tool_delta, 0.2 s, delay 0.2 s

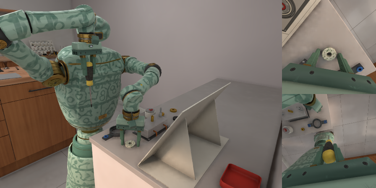R -216 151 717, -1 100 1, -64 0 -77, 29. L -34 434 628, -1 100 0, -99 -1 11, 57. Base. Camera 447, 1 32 95, 100 -2 0

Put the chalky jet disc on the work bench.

R500500500500500500490 L500501483500500500500 B500500500
